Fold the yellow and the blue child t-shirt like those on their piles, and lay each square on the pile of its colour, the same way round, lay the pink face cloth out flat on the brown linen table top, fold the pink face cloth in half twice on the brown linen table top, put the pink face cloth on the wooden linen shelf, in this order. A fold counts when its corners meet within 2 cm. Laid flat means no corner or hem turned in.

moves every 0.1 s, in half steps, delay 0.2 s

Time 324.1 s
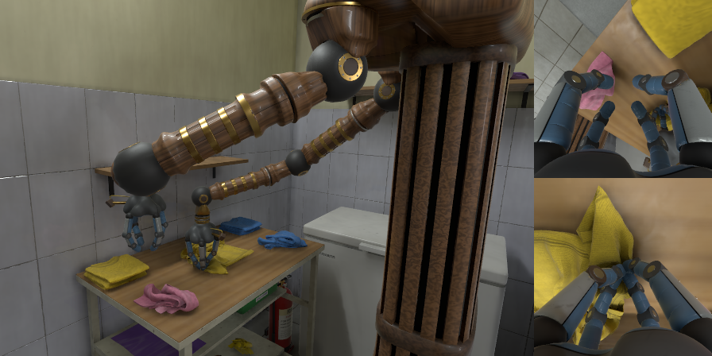C511 R439647548500600501401500485000t500494679i514498681m501511681r486498680e536544574 L401608504500600500419501559049t500534679i534500679m500466679r466500679e439528407

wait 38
R504494499500506500500t500507496m499484492
R506486501500512500500t500493500i499502497m499499497r500502497
R504480502498516501500t500467503i520502499m499527500r473502502
R503474500498518501500t500451501i544502499m499544499r454502501
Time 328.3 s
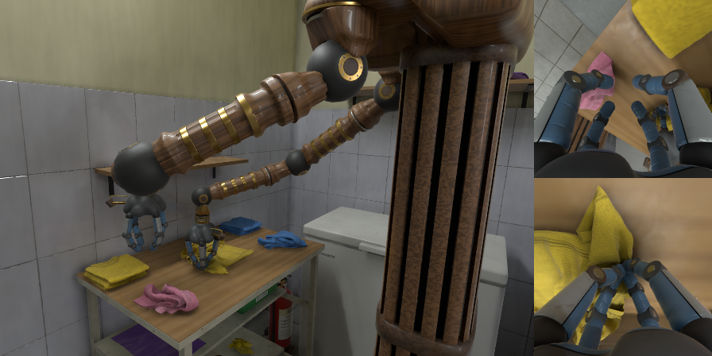C511 R439646548500600501401500488000t500494679i514498681m501511681r486498680e536544575 L401608504500600500419501559049t500534679i534500679m500466679r466500679e439528407

R504472502500520500500t500457500i537501500m500547501r464501500
R504472502500522500500t500477497i531501499m500530498r473500497
R503472500500520500500t500490498m500514498
R503474500500518500500r493500499
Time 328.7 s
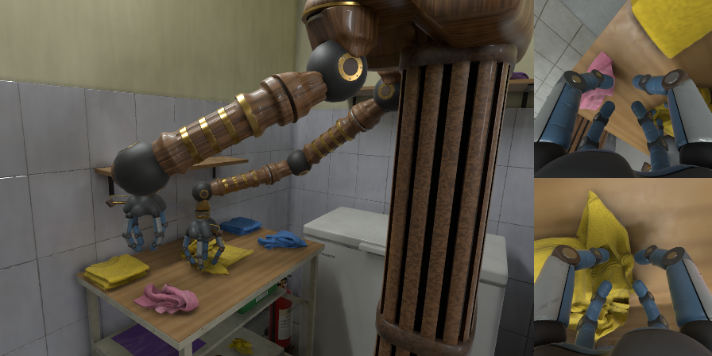C511 R439641548500600500400500503085t500447680i549500680m500552681r449500681e538544577 L401608504500600500419501559049t500534679i534500679m500466679r466500679e439528407

R503478500500516500500i503500500
R503482500500514500500
R503488500500508500500
hold
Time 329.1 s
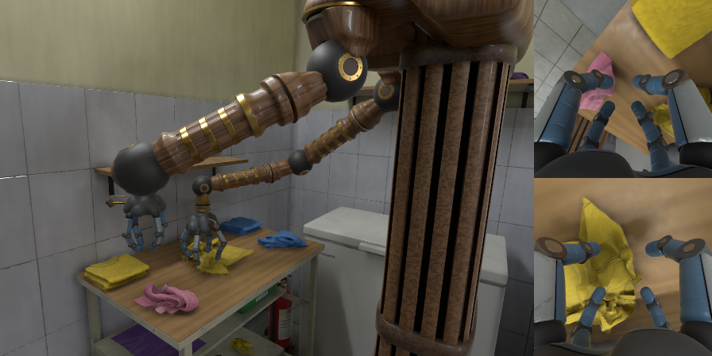C511 R439636548500600500401500516099t500441679i560500679m500560679r441500679e538544578 L401608504500600500419501559049t500534679i534500679m500466679r466500679e439528407

hold
Ri501500500r499500500
Rt500492502i512500502m500507502r488500502
Rt500481504i537500502m500523504r463500502
Rt500461502i566500491m500537502r434500491
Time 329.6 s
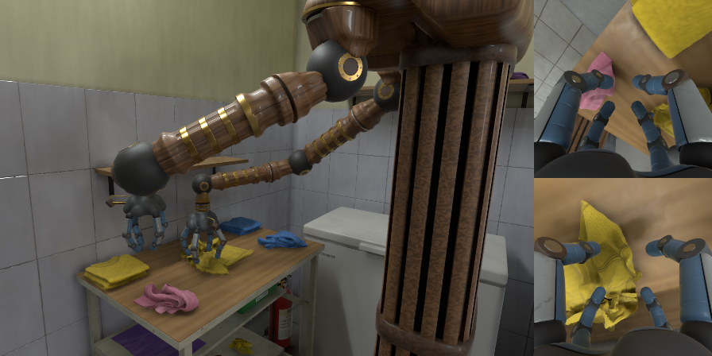C511 R439635548500600500402500519102t500439679i562500679m500561679r438500679e538544578 L401608504500600500419501559049t500534679i534500679m500466679r466500679e439528407

Rt500462499i572500477m500537499r427500477
Rt500473497i549500478m500530496r450500478
Rt500486497r477500486
Rt500492498i509500493r491500493
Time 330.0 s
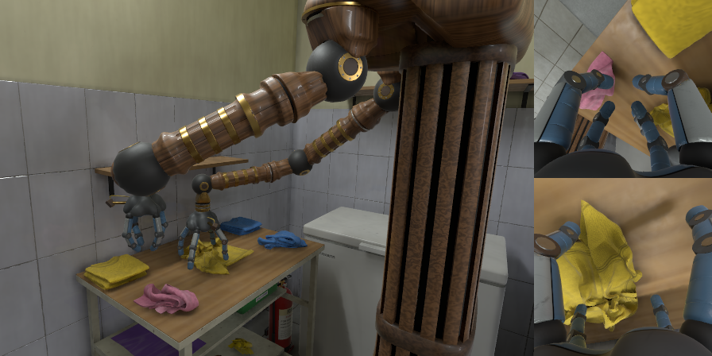C511 R439635548500600500402500518185t500397681i637500665m500602681r363500664e538544578 L401608504500600500419501559049t500534679i534500679m500466679r466500679e439528407

Rt500494499
Rt500503500m500499500
R503498500500506500500t500515500m500493500
R503498500500512500500t500513500m500488500e492494496
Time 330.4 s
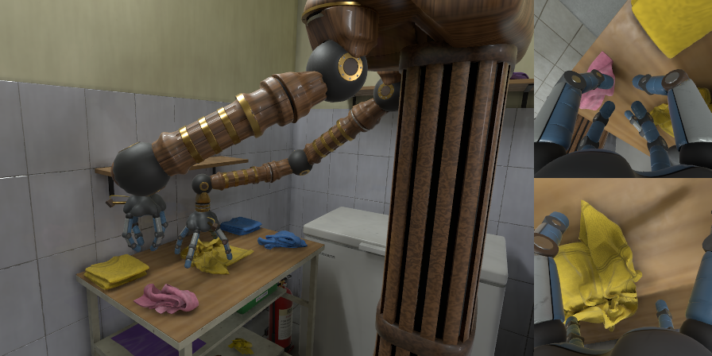C511 R439635548500600500402500518195t500389679i646500658m500609679r354500657e538544578 L401608504500600500419501559049t500534679i534500679m500466679r466500679e439528407

R503500500500516500500t500510500m500489500
R503498500500518500500t500506500m500489500
R504500499500520500500t500505500m500489500
R503500500500522500500t500505500m500489500
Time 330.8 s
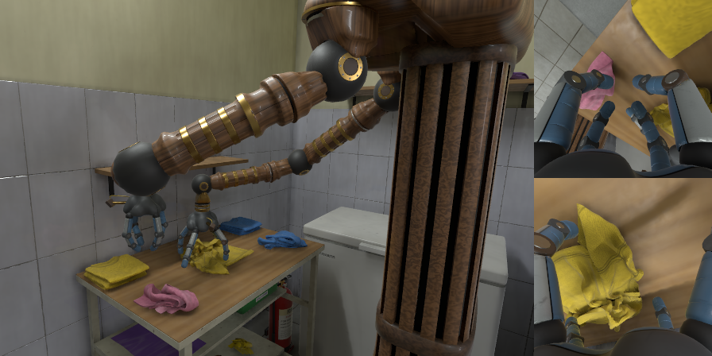C511 R439635549500600500405500530171t500405679i646500658m500596679r354500657e538544577 L401608504500600500419501559049t500534679i534500679m500466679r466500679e439528407

R503498500500522500500t500505500m500489500
R503498500498522501500t500507500m500489500
R503500500498522501500t500507500m500489500
R503500500500520500500t500508500m500489500
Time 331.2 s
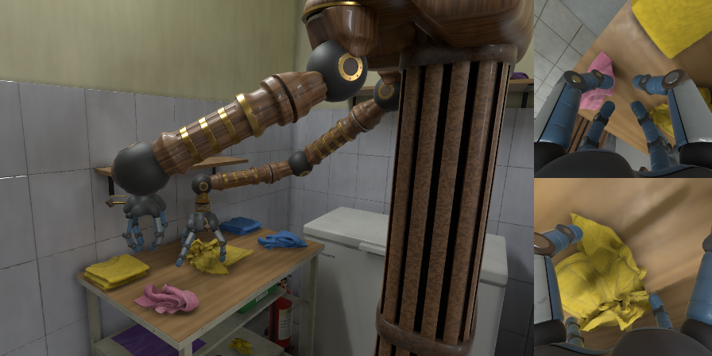C511 R439635549500600500411500546151t500412679i646500658m500582679r354500657e539546576 L401608504500600500419501559049t500534679i534500679m500466679r466500679e439528407

R502498499500518500500t500508500m500488500
R502498499500514500500t500508500m500488500
R504498499501508502500t500508500m500488500
Rt500508500m500488500
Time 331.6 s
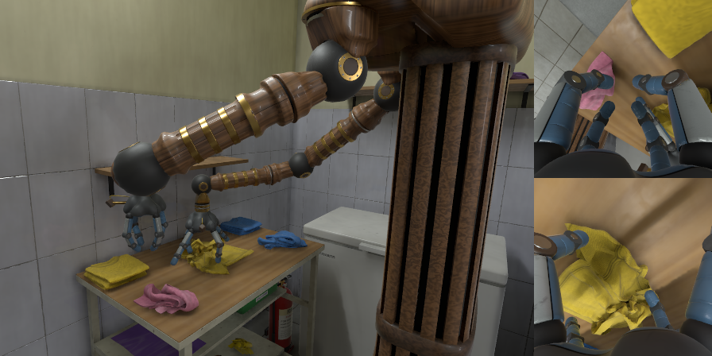C511 R439636548500600499418501558127t500422679i646500658m500569679r354500657e539547575 L401608504500600500419501559049t500534679i534500679m500466679r466500679e439528407

R504498502500500500500t500508500m500488500
Rt500510500m500488500
Rt500512500m500487500
R502500499t500512500m500487500
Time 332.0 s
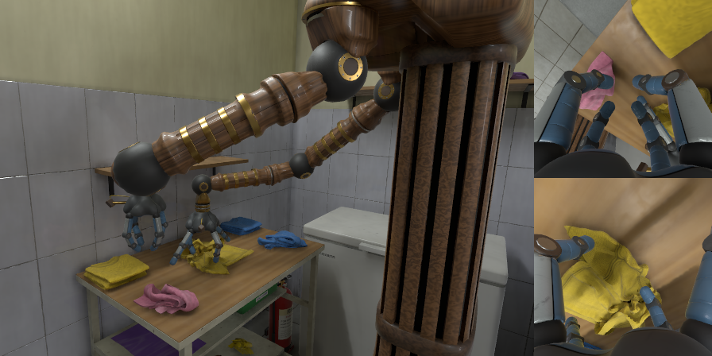C511 R439636549500600500419500559103t500432679i646500658m500555679r354500657e539547575 L401608504500600500419501559049t500534679i534500679m500466679r466500679e439528407

R503504500t500513500m500488500
R504508499t500513500m500494500e491494495
R504512499t500513500m500495500e491494495 Le502506509
R503516500t500513500
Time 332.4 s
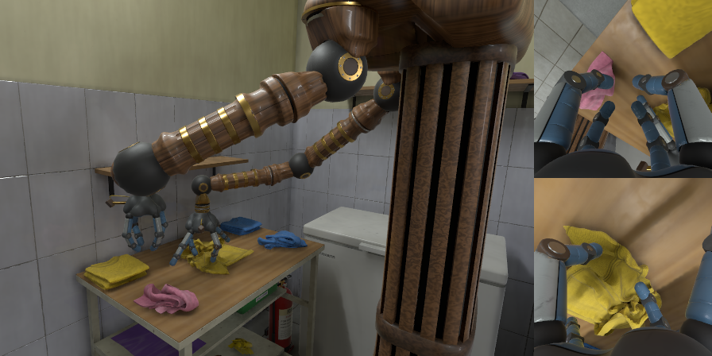C511 R439637548500600500419500559073t500448679i646500658m500541679r354500657e539547575 L401608504500600500419501559049t500534679i534500679m500466679r466500679e439528407

R506518501t500503499i499500501m500493498r501500501
R504518499t500501499i500500499m500499499r501500500
R504518499t500503500
R503518500t500504500i501500499r499500499
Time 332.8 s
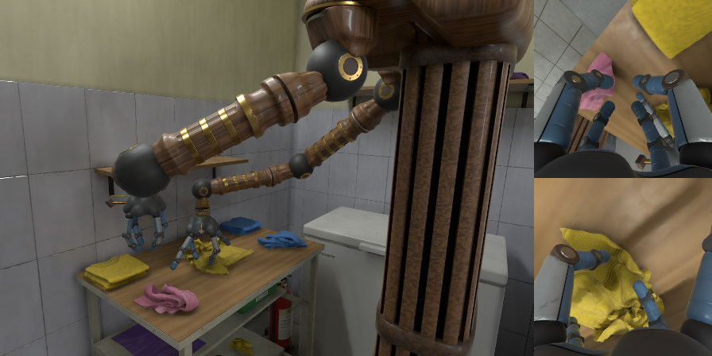C511 R440641548500600500419500559060t500457679i645500658m500536678r354500658e539548573 L401608504500600500419501559049t500534679i534500679m500466679r466500679e440529407

R503516500m500501501r495500496
R504514499r495500496
R504512499
R504510499
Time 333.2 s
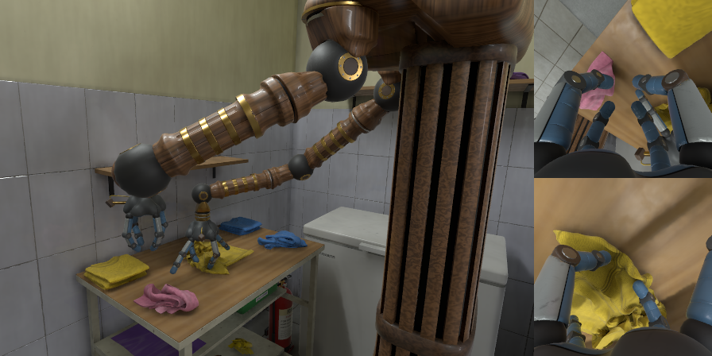C511 R440645548500600500419501559058t500461679i646500657m500539679r354500658e539549572 L401608504500600500419501559049t500534679i534500679m500466679r466500679e440529407

hold
hold
hold
R503500500
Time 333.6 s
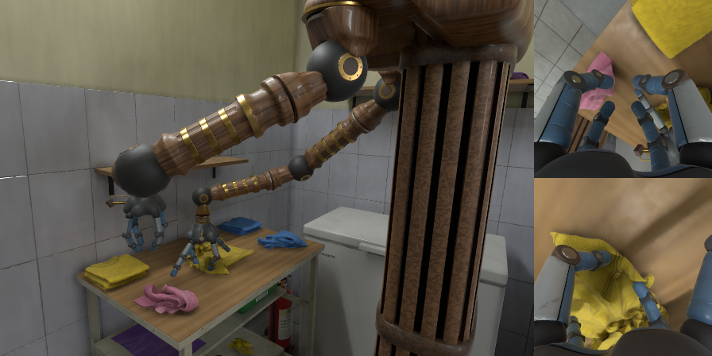C511 R440647548500600500419500559058t500461679i646500657m500539679r355500659e539549571 L401608504500600500419501559049t500534679i534500679m500466679r466500679e440529407

R503504500
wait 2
Rm500501500
R506502501
hold
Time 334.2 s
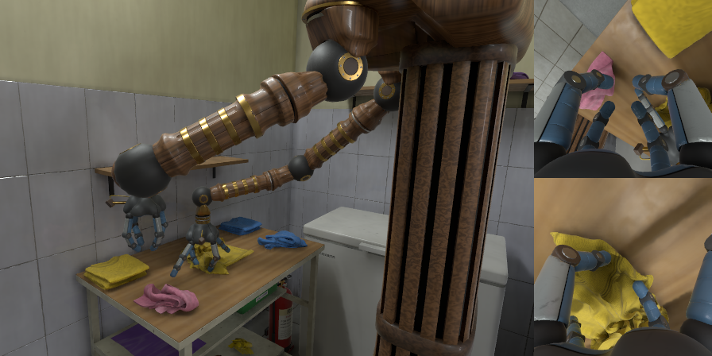C511 R440647548500600500419500559057t500461679i646500657m500538679r355500659e538549571 L401608504500600500419501559049t500534679i534500679m500466679r466500679e440529407

Rm500501500
R503502500
hold
hold
Rt500503501m500498501
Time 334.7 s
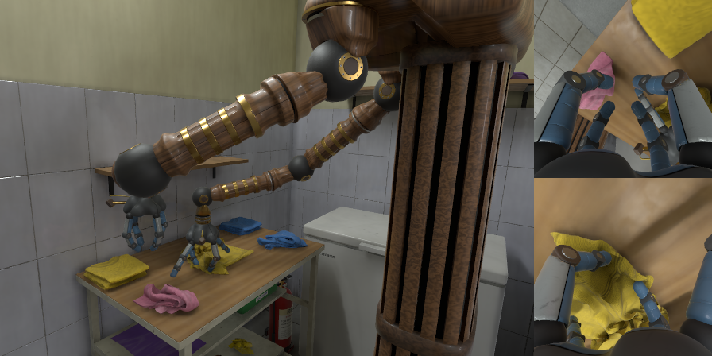C511 R440648548500600500419500559058t500461679i646500657m500539678r355500659e539549571 L401608504500600500419501559049t500534679i534500679m500466679r466500679e440529407

Rt500504501m500496501
Rt500505500
Rt500506500m500495500
Rt500506500m500495500
Rt500505500m500495500
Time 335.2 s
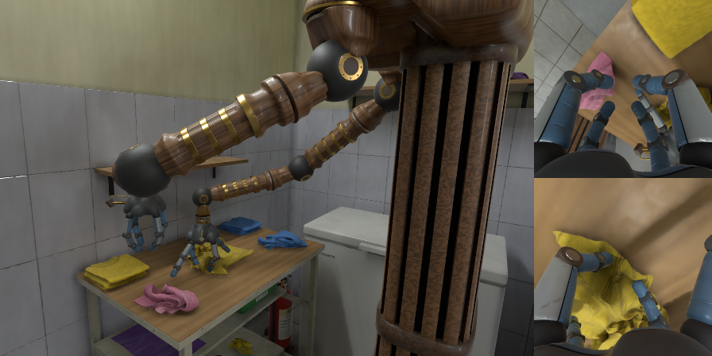C511 R440647548500600500419500559050t500466679i646500657m500535679r355500659e538549571 L401608504500600500419501559049t500534679i534500679m500466679r466500679e440529407

Rt500505500m500495500
Rt500505500m500495500
Rt500505500m500495500
Rt500505500m500496500
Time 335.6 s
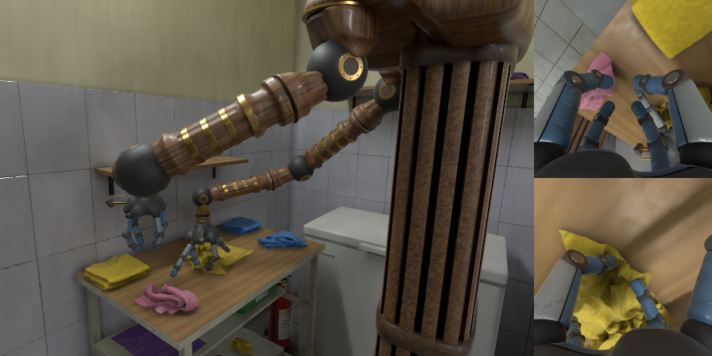C511 R440647548500600500419500559037t500473679i646500657m500529679r355500659e538549571 L401608504500600500419501559049t500534679i534500679m500466679r466500679e440529407

Rt500505500m500496500
Rt500505500m500496500
Rt500505500m500496500
Rt500504500m500496500
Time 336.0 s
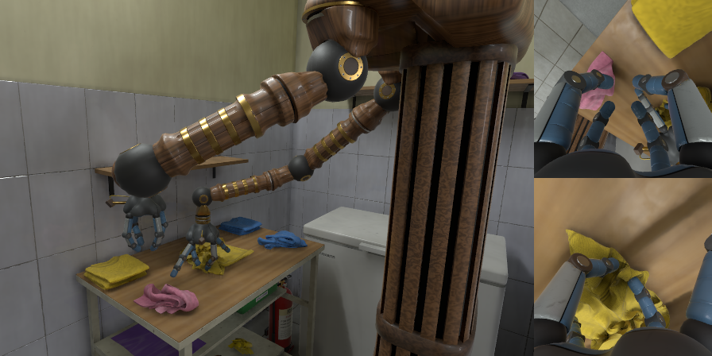C511 R440647548500600500419500559025t500479679i646500657m500524678r355500659e538549571 L401608504500600500419501559049t500534679i534500679m500466679r466500679e440529407

Rt500504500m500496500
Rt500504500m500496500
Rt500504501m500496501
Rt500504501m500496501
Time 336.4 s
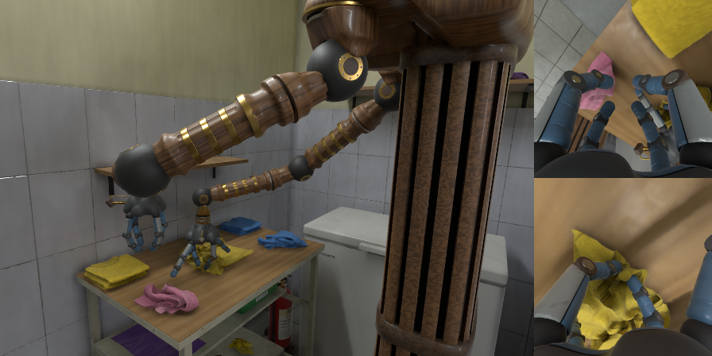C511 R440648548500600500419500559015t500485678i646500657m500520678r355500659e538549571 L401608504500600500419501559049t500534679i534500679m500466679r466500679e440529407

Rt500504500m500496500
Rt500505500m500495500
Rt500505500m500495500
Rt500505500m500495500
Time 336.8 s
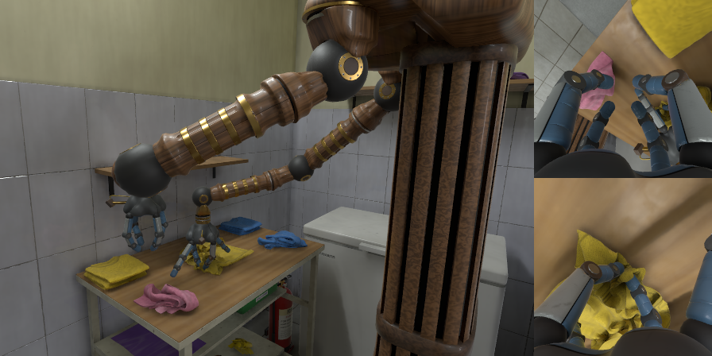C511 R440647548500600500419500559005t500490679i646500657m500515679r355500659e538549571 L401608504500600500419501559049t500534679i534500679m500466679r466500679e440529407

Rt500503498m500496498r499500499
Rt500508496i496500503m500490495r501500501
R503502500t500511494i493500506m500486492r505500505
Ri492500506r509500507
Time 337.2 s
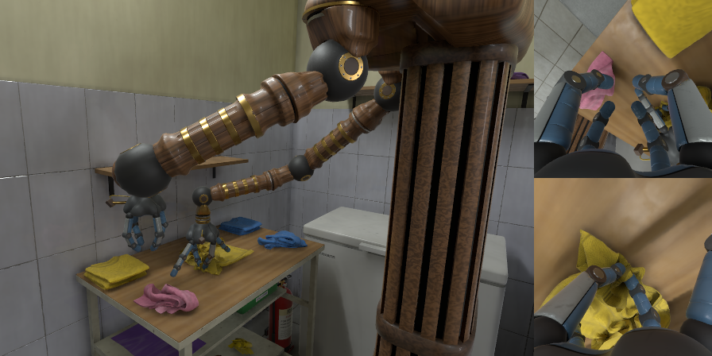C511 R440647548500600500419500559002t500492680i645500658m500514680r356500659e538549571 L401608504500600500419501559049t500534679i534500679m500466679r466500679e440529407

Ri492500506r509500507
R506502501i492500506r508500506
Ri492500505r508500505
Ri492500505r508500505
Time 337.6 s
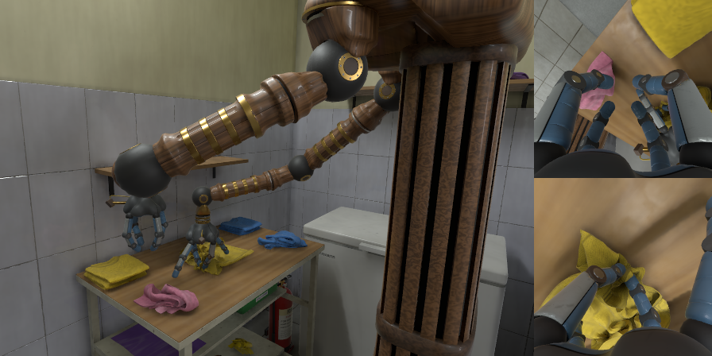C511 R440647548500600500419500559002t500493680i636500665m500514680r365500667e539549571 L401608504500600500419501559049t500534679i534500679m500466679r466500679e440529407

Ri492500505r508500505
Ri492500505r508500505
Ri492500504r507500504
Ri492500504
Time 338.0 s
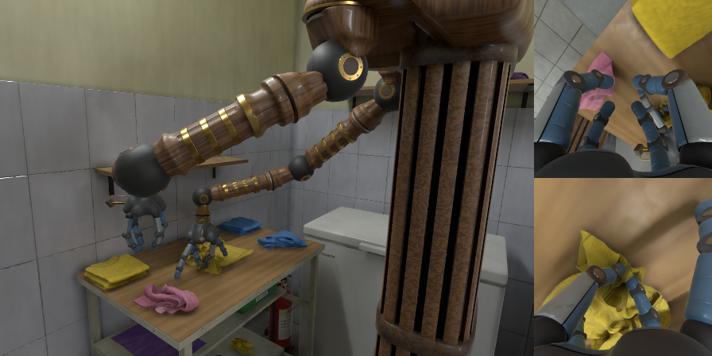C511 R440647548500600500419500559002t500493680i626500671m500514680r375500673e539549571 L401608504500600500419501559049t500534679i534500679m500466679r466500679e440529407

Ri493500504
R503502500i495500503r502500501
R503496500i496500502r502500501
R503488500r502500501
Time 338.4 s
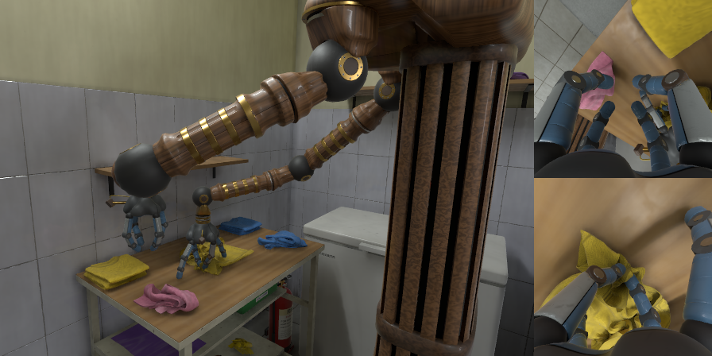C511 R440647548500600500419500559002t500493680i618500676m500514680r379500675e539549571 L401608504500600500419501559049t500534679i534500679m500466679r466500679e440529407

R503482500
R503480500r502500500
R504480499
R503482500r502500500
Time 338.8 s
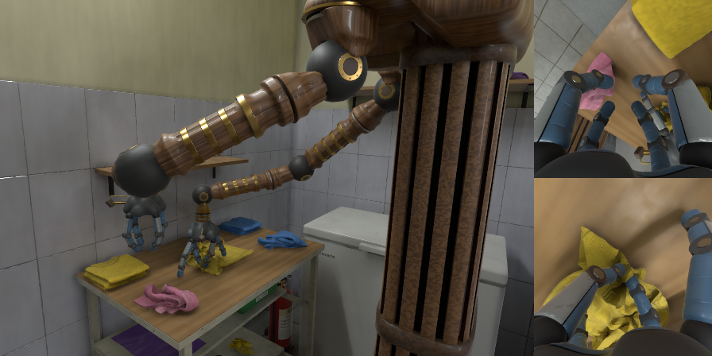C511 R440644548500600500419500559002t500493680i615500677m500514680r382500676e539549572 L401608504500600500419501559049t500534679i534500679m500466679r466500679e440529407

R503482500r502500501
R503482500
hold
hold
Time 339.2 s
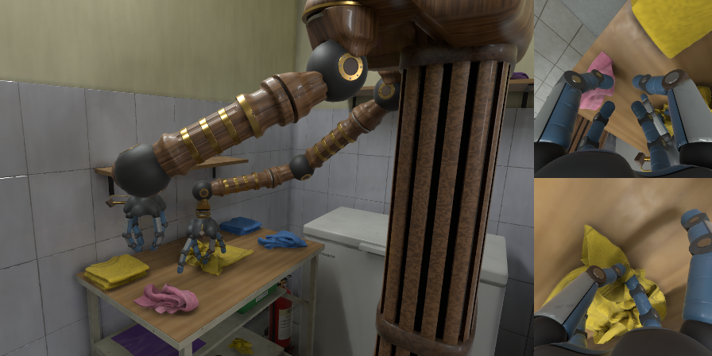C511 R440641548500600500419500559002t500493680i615500677m500514680r384500677e540548573 L401608504500600500419501559049t500534679i534500679m500466679r466500679e440529407

hold
Li501500500r499500500
Lt500510503i517500505m500489503r484500505
Lt500528506i554500506m500468507r445500506
Lt500553505i584500495m500440503r416500495
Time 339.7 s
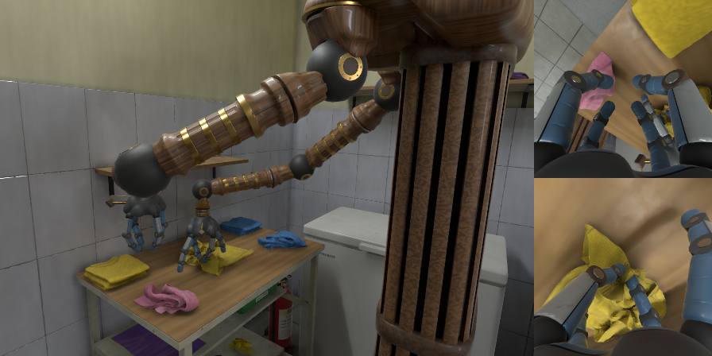C511 R440640548500600500419500559002t500493680i615500677m500514680r385500677e539548573 L401608504500600500419501559052t500536680i537500680m500465680r463500680e440529407

Lt500561498i583500482m500437497r417500482
Lt500538497i563500474r438500473
Lt500524494m500476494
Lt500510496i516500488r482500487
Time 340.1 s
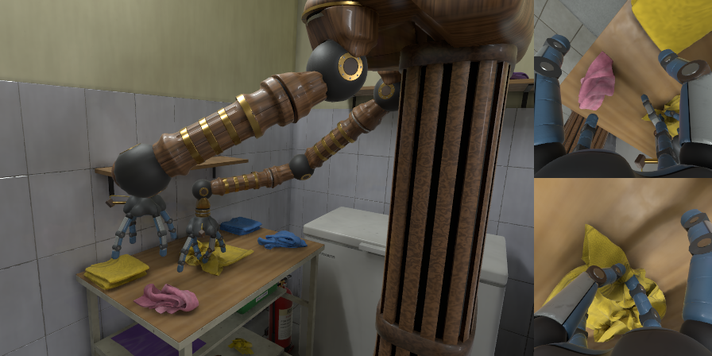C511 R440640548500600500419500559002t500493680i615500677m500514680r385500677e539548573 L401608504500600500419501559180t500599683i628500671m500400682r372500671e440529407

Lt500506497i507500494
R504496499 Lt500497499m500501499
R505494493 L504498505t500485500m500507500
R507490487 L505500509t500487500m500511500
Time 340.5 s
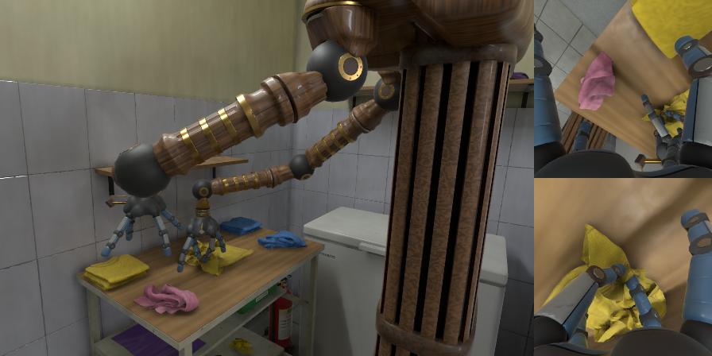C511 R440640548500600500419500559002t500493680i615500677m500514680r385500677e540548573 L401608504500600500419501559196t500607679i644500660m500391679r354500657e440529407

R509488480 L507502512t500491499m500511499
R511486476 L507502512t500496499m500510499
R513484472 L508502514t500497500m500511500
R515484473502500499500 L508502514t500496500m500512500
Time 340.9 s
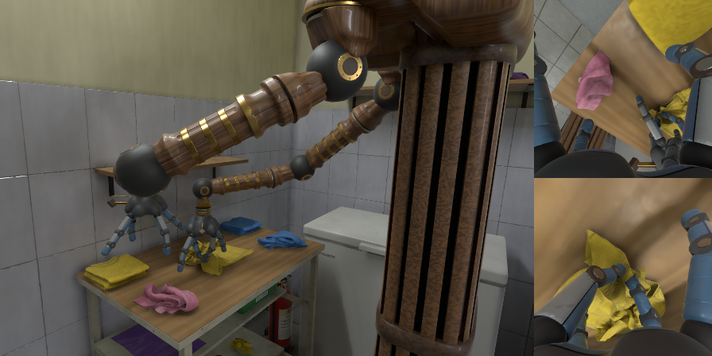C511 R441638544500600500419500559002t500493680i615500677m500514680r385500677e540549573 L402608506500600499419501559169t500593679i646500658m500405679r354500658e440529409

R515486470e495496497 L508504517t500494500m500513500
R516486469e497498500 L509504518t500493500m500512500
R519486469e500502497 L511504520t500493500m500512500
R521490468 L509504518501500502500t500493500m500512500
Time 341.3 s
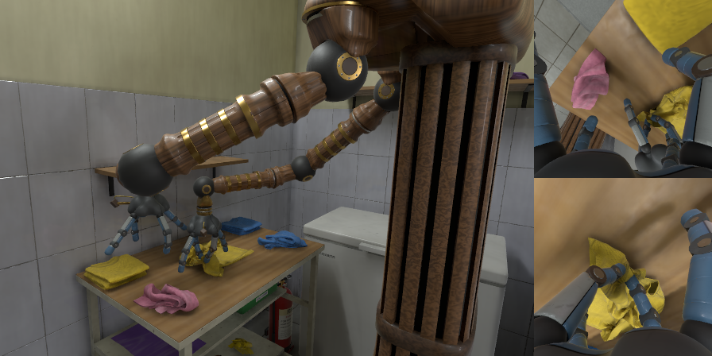C511 R444635537500600501419500559002t500493680i615500677m500514680r385500677e541550573 L403610510500600499419501559148t500586679i646500658m500419679r354500658e439530413

R524494469 L511504520t500493500m500512500
R525496470 L511504520t500492500m500512500
R526498469 L511504520t500492500m500512500
R526498469 L509504518t500492500m500512500
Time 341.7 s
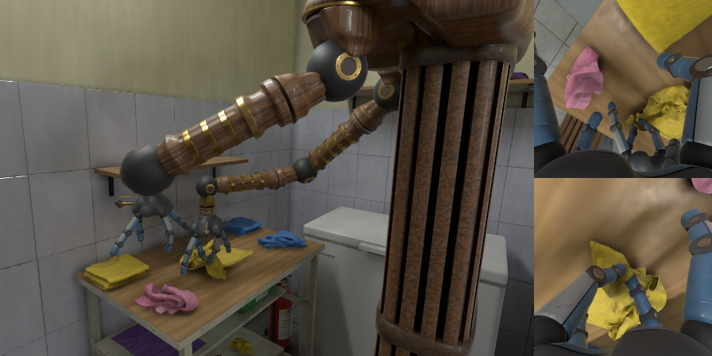C511 R449634530500600501419500559002t500493680i615500677m500514680r385500677e544552573 L404611514500600500419500559125t500577679i646500658m500433679r354500658e439530416

R526500472 L511504520t500490500m500512500
R528500470e506506498 L511504520t500488500m500512500
R528498470 L509506518t500488500m500512500
R527498473 L509504518t500488500m500512500
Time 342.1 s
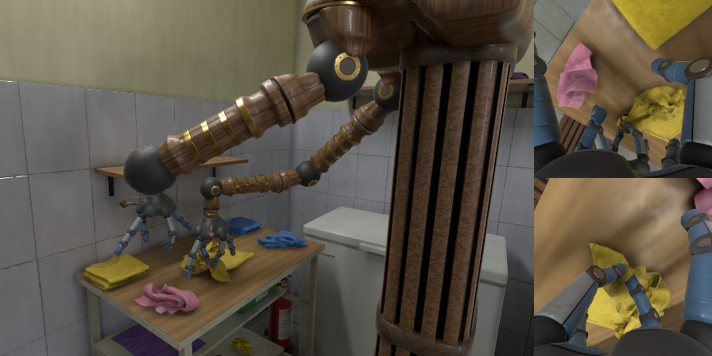C511 R454634524500600500419500559002t500493680i615500677m500514680r385500677e546555572 L406613518500600500419500559099t500565679i646500658m500447679r354500658e439531420

R527498473 L510504515t500488500m500511500
R527500476 L508504514t500488500m500505500
R524500479 L508504514t500488500m500504500
R524498481 L510502513t500495500
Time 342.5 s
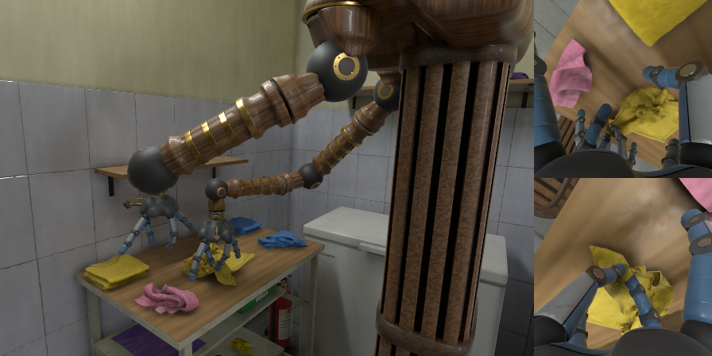C511 R459634518500600500419500559002t500493680i615500677m500514680r385500677e549558571 L407614522500600500419500559071t500550679i646500658m500460679r354500658e440531423

R522498483 L509502511t500498499i499500501m500507498r501500501
R519498485 L507502509t500498500i500500499m500501500r500500499
R514498492 L505500506t500495500
Li501500499r499500499
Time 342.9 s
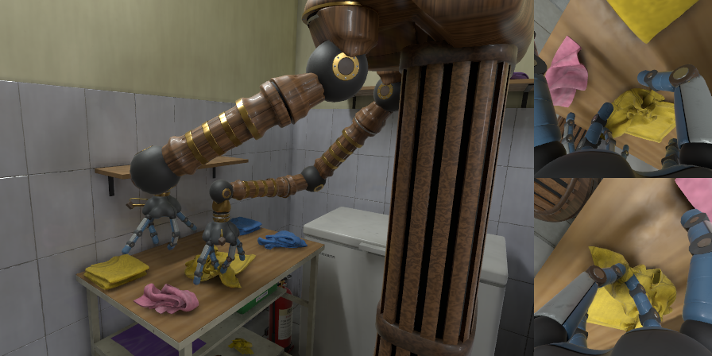C511 R463634514500600500419500559002t500493680i615500677m500514680r385500677e551560570 L408615524500600500419500559061t500544678i645500658m500464678r355500658e440531425

Lt500499500m500500499
Lt500498500i505500496m500499500r495500496
Lt500499500
Li502500498r498500498
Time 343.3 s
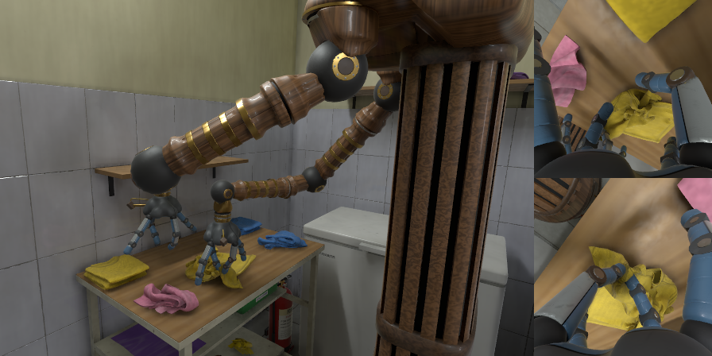C511 R464634514501600500419500559002t500493680i615500677m500514680r385500677e552560570 L408615525500600500419500559058t500540679i644500659m500463678r356500659e440531426

hold
hold
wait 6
R503498500502500503500 L512500503500504500500m500501500
R504498499504500505500 L522504508500506500500t500496499i498500502m500505499r502500502
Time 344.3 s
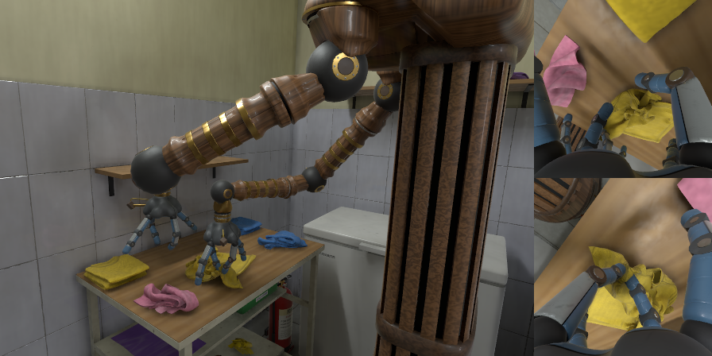C511 R464634514501600500419500559002t500493680i615500677m500514680r385500677e552560570 L408615525500600500419500559058t500539679i646500657m500462679r354500658e440532426

R506498498502500506500 L529508510500506500500t500498500i499500500m500502500r500499500
R504498499502500506500e501496504 L530508509500506500500t500498499i499500501m500503499r501500501
R503500500505500506500 L531510511500508500500t500495499i497500503m500506498r502500502
R504500499505500506500 L533514512500508500500t500499500i501500499m500501500r500500499
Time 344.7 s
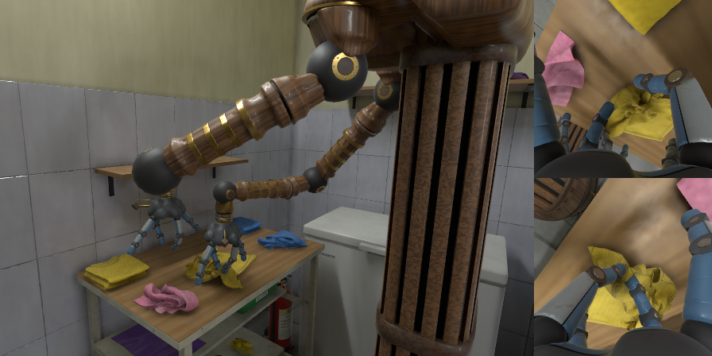C511 R464634514497600503419496559002t500493680i615500677m500514680r385500677e553561570 L413617526500600500422500562053t500537678i644500659m500464678r355500658e441533426

R505498496505500506500 L534518511500508500500t500497499i497500502m500504499r501500501
R503496498505500509500 L533518510500510500500t500503501i502500498m500496502r498500498
R504498499505500509500 L530520509500510500500t500502501
R506500498506500508500 L529522510501510502500
